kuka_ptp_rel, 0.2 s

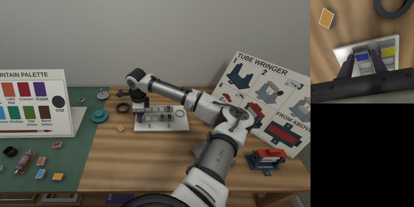R joints 44 84 -90 104 83 -92 149, 734 71 33, 0 0 -100, 100 1 0, 43. Torso joints 659. Base. Head 0 45. Camera 252 0 603, 71 0 -71, 0 -100 0

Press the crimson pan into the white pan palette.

PTP_REL {A1 -0.02, A2 0.03, A3 0.05, A4 0.00, A5 0.05, A6 -0.05, A7 0.02}
